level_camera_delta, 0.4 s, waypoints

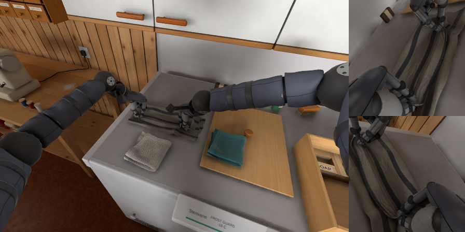R 54 518 469, -2 100 -6, -25 5 97, 0, tips 16 41 124, 25 51 126, 6 49 126, -10 43 56, -22 42 51. L -146 518 525, -1 100 -6, -83 -4 -55, 0, tips 14 -39 125, 24 -49 125, 6 -49 126, -10 -43 56, -22 -42 51. Base. Head 0 45. Camera 542, 2 71 71, 100 -2 0

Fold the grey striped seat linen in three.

R499501480499500499500t506544472i492478488m497477484r500500500l500500500 L499501491499499501501t507454471i493522488m497524484r500500500l501501500 B500500500 E501500
